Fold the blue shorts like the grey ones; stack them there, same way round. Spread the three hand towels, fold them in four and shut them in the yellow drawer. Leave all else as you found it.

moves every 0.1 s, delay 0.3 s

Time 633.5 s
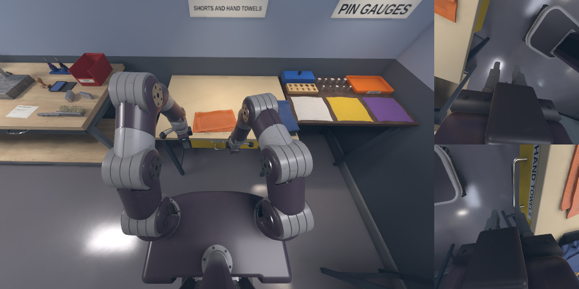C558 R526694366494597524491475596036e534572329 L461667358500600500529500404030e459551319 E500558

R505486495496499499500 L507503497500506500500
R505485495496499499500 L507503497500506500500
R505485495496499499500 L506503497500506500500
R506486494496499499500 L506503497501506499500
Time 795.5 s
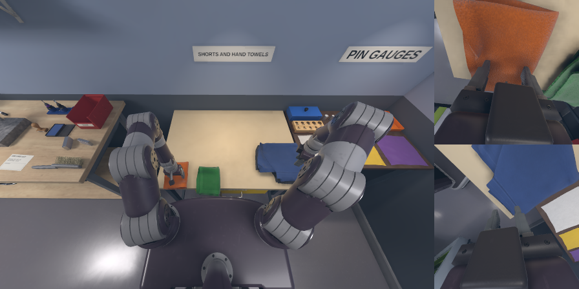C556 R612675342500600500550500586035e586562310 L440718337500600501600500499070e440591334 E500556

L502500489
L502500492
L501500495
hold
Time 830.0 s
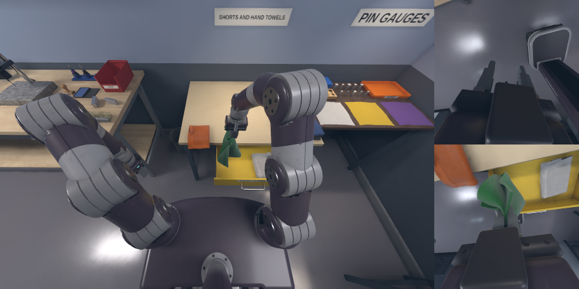C556 R523645364495600508600505499010e539542310 L405673326500600500590500457050e423551304 E500556

hold
hold
hold
hold
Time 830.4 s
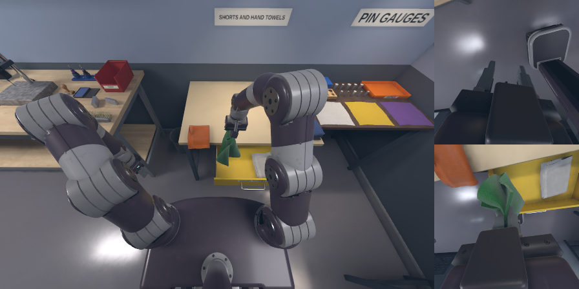C556 R523645364495600508600505499010e539542310 L405673326500600500590500457050e423551304 E500556

hold
hold
hold
hold
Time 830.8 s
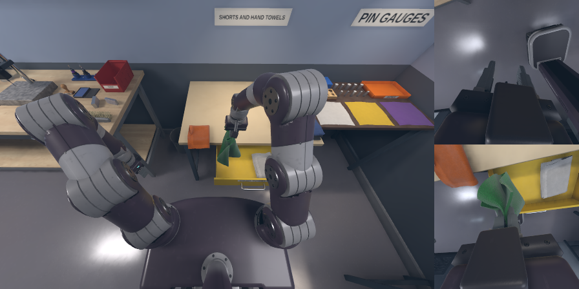C556 R523645364495600508600505499010e539542310 L405673326500600500590500457050e423551304 E500556

hold
hold
hold
hold
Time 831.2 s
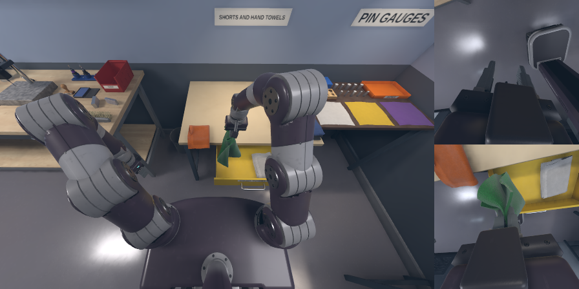C556 R523645364495600508600505499010e539542310 L405673326500600500590500457050e423551304 E500556

hold
hold
hold
hold
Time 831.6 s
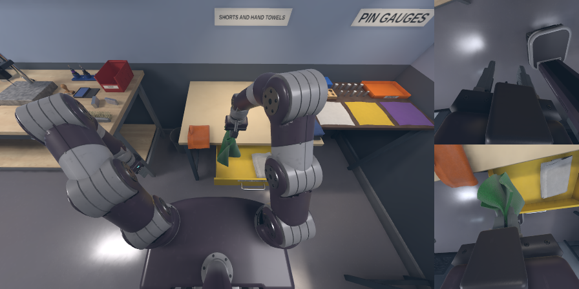C556 R523645364495600508600505499010e539542310 L405673326500600500590500457050e423551304 E500556

hold
hold
hold
hold
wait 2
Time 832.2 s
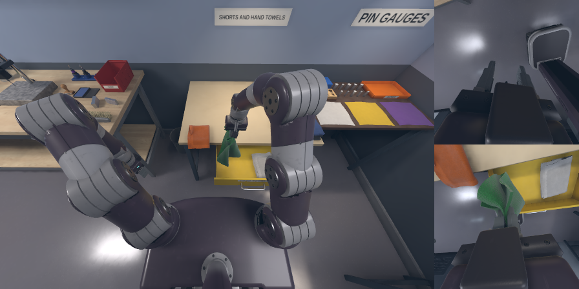C556 R523645364495600508600505499010e539542310 L405673326500600500590500457050e423551304 E500556

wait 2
R501505498499501503500
R501511498499501505500
R502518497499500508500
R503521497498500509500
R503523497498501510500
R502523498499501511500
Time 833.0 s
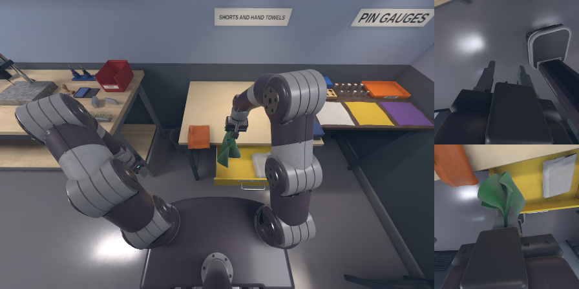C556 R523647364492599507600508499010e539543311 L405673326500600500590500457050e423551304 E500556

R502523497499500511500
R502523497499500511500
R501523498499500511500
R501522499499500511500
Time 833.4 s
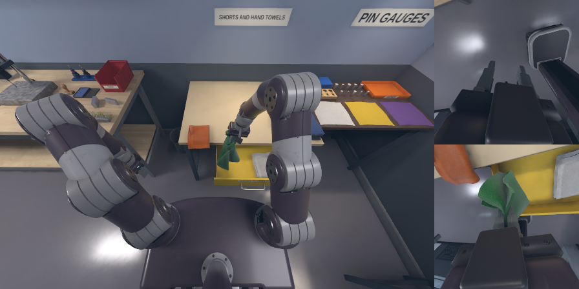C556 R524657363479598504598521499010e542547317 L405673326500600500590500457050e423551304 E500556

R501522498500500511500
R501523498500500512500
R502522499500500511500
R502522498500499511500
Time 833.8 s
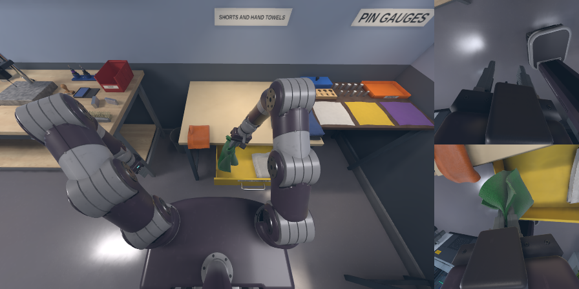C556 R524667363465594502594535498010e547554324 L405673326500600500590500457050e423551304 E500556

R501518498500500509500
R501513499500500507500
R500506499
R500501499501500502500
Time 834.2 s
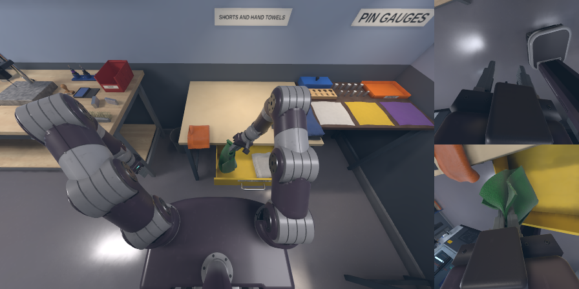C556 R525678362451587501587549498010e552564331 L405673326500600500590500457050e423551304 E500556

hold
R501499499500500501500
R501499499
hold
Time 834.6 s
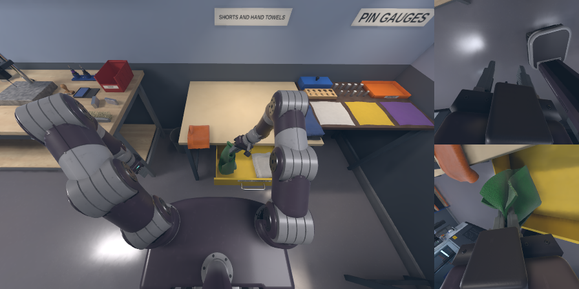C556 R524681362446584502584554499010e554569333 L405673326500600500590500457050e423551304 E500556

hold
hold
R500499499
R499499499
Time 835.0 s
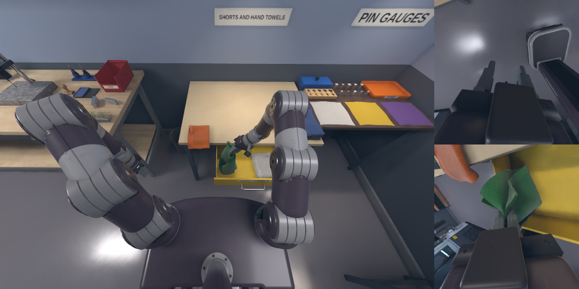C556 R525681362446584501584554499010e554569334 L405673326500600500590500457050e423551304 E500556

R500499499500499501500
hold
hold
R500499499
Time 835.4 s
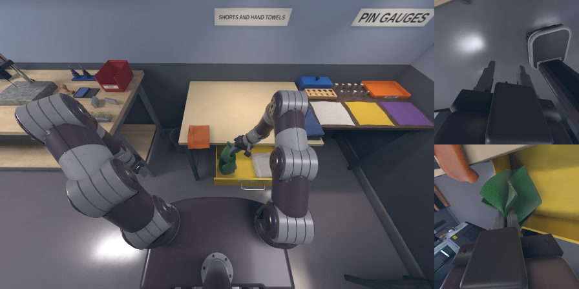C556 R524681362446584501584554499010e554569334 L405673326500600500590500457050e423551304 E500556

hold
hold
hold
hold
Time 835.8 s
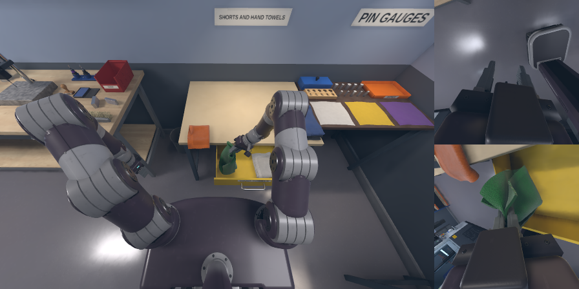C556 R524681362446584501584554499010e554569334 L405673326500600500590500457050e423551304 E500556

hold
hold
hold
hold
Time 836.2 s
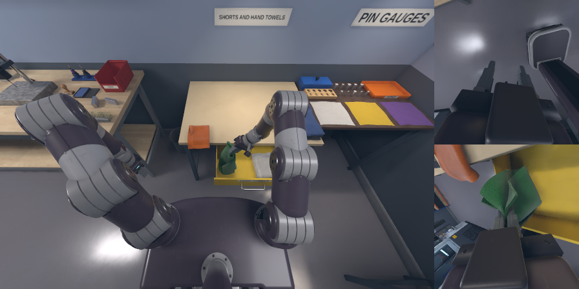C556 R524681362446584501584554499010e554569334 L405673326500600500590500457050e423551304 E500556

hold
R500504499500500502500
R500510498
R501514498500500503500
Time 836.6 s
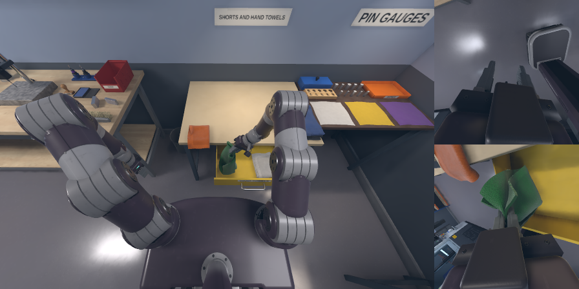C556 R524681362446584501584554499010e554569334 L405673326500600500590500457050e423551304 E500556

R501514499500500504500
R503510499
R507506499500500502500
R514503499500500502500
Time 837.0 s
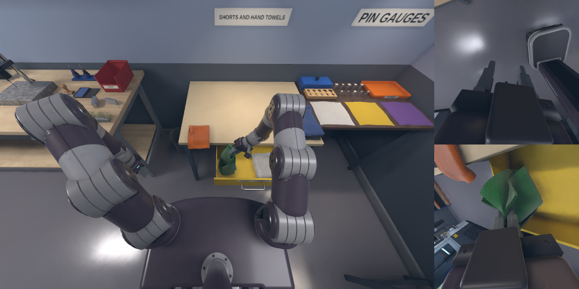C556 R524686362444583500583556499010e555573335 L405673326500600500590500457050e423551304 E500556

R519502500
R520502500500500502500
R520502500
R519502501
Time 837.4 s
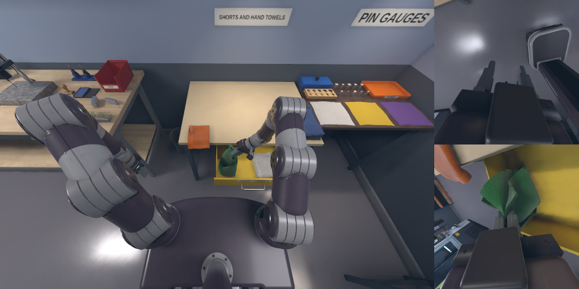C556 R528689362442581500581558499010e558577337 L405673326500600500590500457050e423551304 E500556

R519502501500500501500
R518502500
R518502500500500501500
R518502500
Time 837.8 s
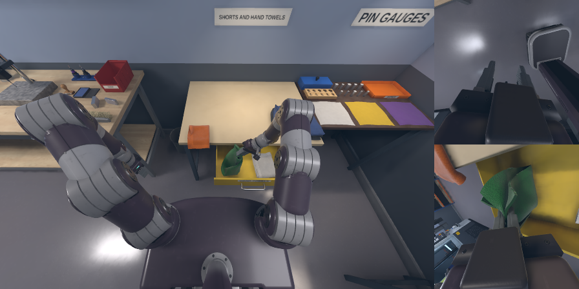C556 R536690362441580500580559499010e565579337 L405673326500600500590500457050e423551304 E500556

R517503500500500501500
R517505500
R516506500
R515507500
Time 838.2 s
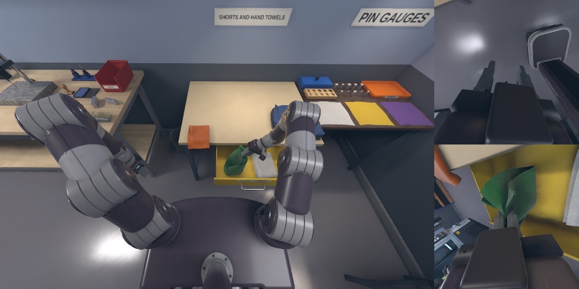C556 R544691363440580500580560499010e570581336 L405673326500600500590500457050e423551304 E500556

R515508500
R515510500
R514511500
R511509500
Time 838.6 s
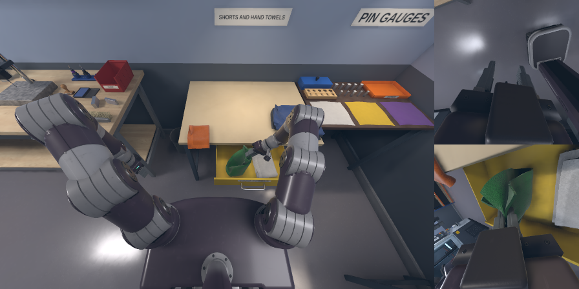C556 R550694363440580500580560499010e575585336 L405673326500600500590500457050e423551304 E500556

R508506500
R504503500
hold
hold
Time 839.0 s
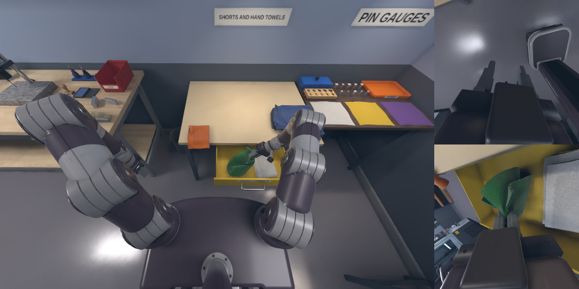C556 R555699363440580500580560499010e579590336 L405673326500600500590500457050e423551304 E500556

R500499499
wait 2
R496491499500500499500
R491483499500500497500
R487473498500500494500
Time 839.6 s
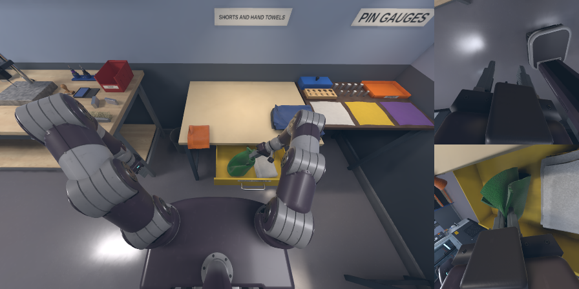C556 R556700363440580500580560499010e580591336 L405673326500600500590500457050e423551304 E500556

R487467498500500492500
R491464498500499491500
R495463499500499491500
R500462499501500490500
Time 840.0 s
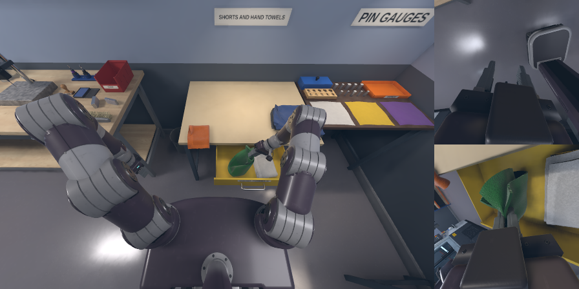C556 R553693363444583501583556499010e575583335 L405673326500600500590500457050e423551304 E500556

R504461499501500488500
R507461499501500488500
R507461499501501488500
R509462499502501488500
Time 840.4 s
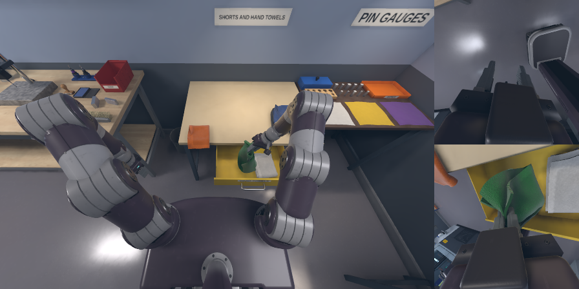C556 R551678363456590501590544500010e568566330 L405673326500600500590500457050e423551304 E500556

R511464499502500488500
R515465500503500488500
R519466501504501489500
R524466501504501489500
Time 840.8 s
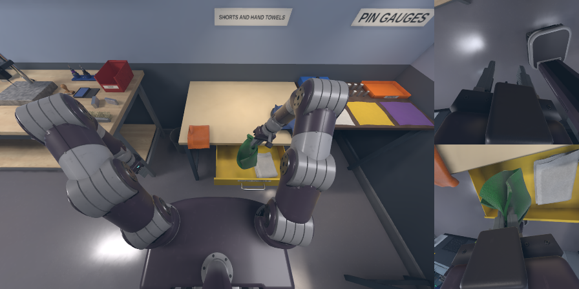C556 R554662363471596504596529500010e562551320 L405673326500600500590500457050e423551304 E500556

R528468501504501490500
R526474501504501491500
R521481501503501493500
R512489501502500495500
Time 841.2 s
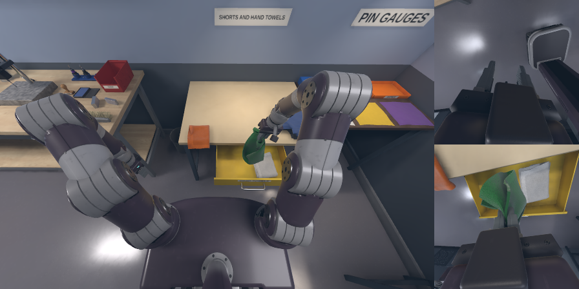C556 R561648364486599510599514500010e559542310 L405673326500600500590500457050e423551304 E500556

R505496500
hold
hold
R501499498500500499500
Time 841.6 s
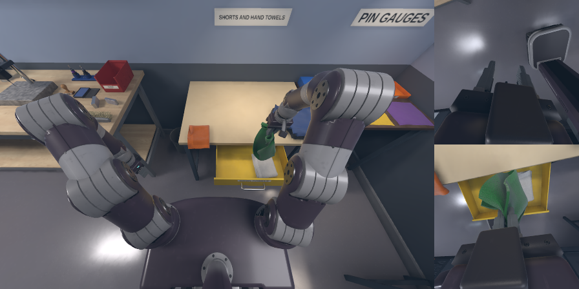C556 R569640365495599514600505500010e559538305 L405673326500600500590500457050e423551304 E500556

hold
hold
R500500500500500499500
hold
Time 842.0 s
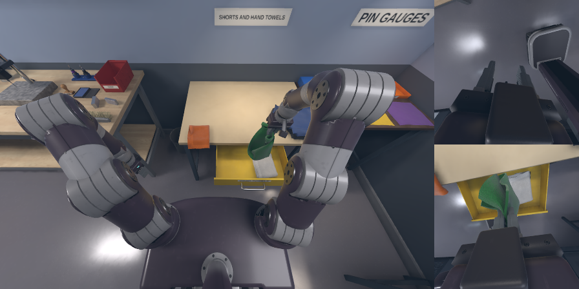C556 R569640364496599514600505500010e559538304 L405673326500600500590500457050e423551304 E500556

R501499499
hold
R501499498500500499500
R500499499
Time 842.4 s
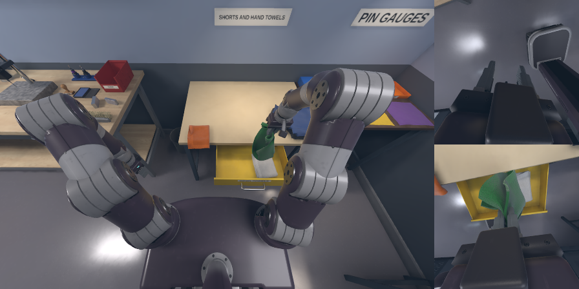C556 R569640365496599514600504500010e559538305 L405673326500600500590500457050e423551304 E500556

hold
hold
hold
hold
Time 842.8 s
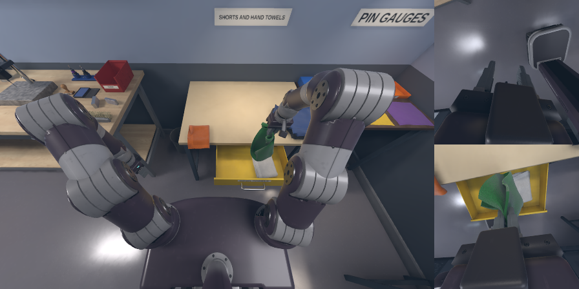C556 R569640364496599514600504500010e559538304 L405673326500600500590500457050e423551304 E500556

hold
hold
hold
hold
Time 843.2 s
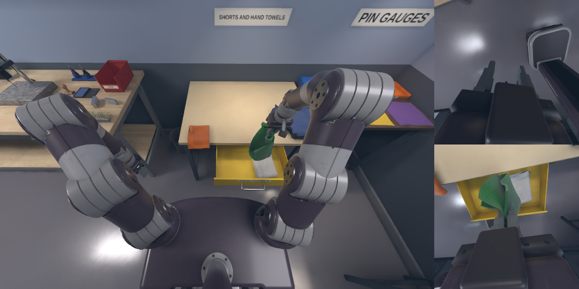C556 R569640364496599514600504500010e559538304 L405673326500600500590500457050e423551304 E500556

hold
hold
hold
hold
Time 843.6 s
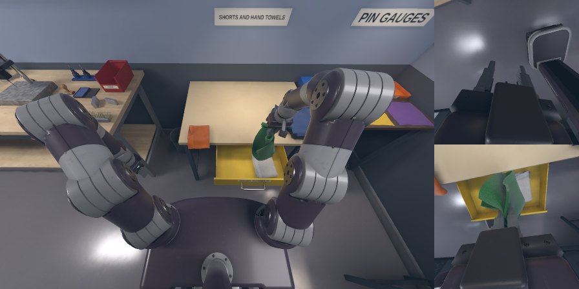C556 R569640364496599514600504500010e559538304 L405673326500600500590500457050e423551304 E500556

hold
hold
hold
hold
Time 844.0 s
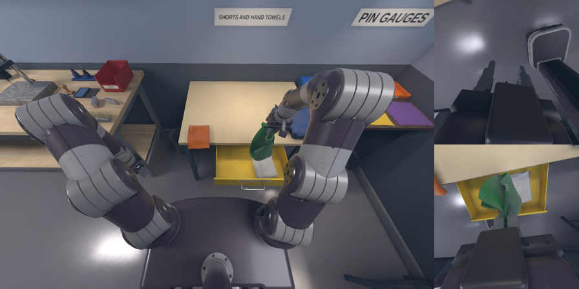C556 R569640364496599514600504500010e559538304 L405673326500600500590500457050e423551304 E500556

hold
hold
hold
hold
